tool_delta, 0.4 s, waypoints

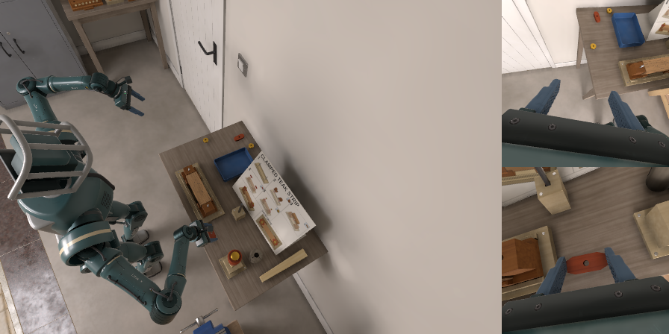R -50 1330 329, 53 81 25, 42 1 -91, 63. L -413 1090 864, 61 79 9, 13 1 -99, 81. Base. Camera 2189, 9 88 46, 99 -10 0

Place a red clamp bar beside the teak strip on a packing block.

R537446453500500500490 L499500500500500500501 B500500500
